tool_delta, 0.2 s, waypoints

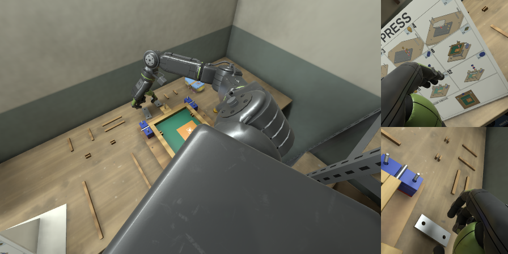R -213 522 459, 6 100 3, -85 7 -52, 30, tips 16 16 109, 16 78 108, 6 43 74, -10 40 66, -22 39 60. L -454 415 -202, 1 100 0, 54 0 -84, 96, tips 15 12 123, 21 -106 124, 4 -106 125, -13 -107 122, -28 -104 102. Base. Head -57 57. Camera 1384, 0 84 54, 100 0 0

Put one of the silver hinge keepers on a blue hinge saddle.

R491515529494500500497t500503497i501497499m500500500l500500500 L500500500 B500500500 E500499
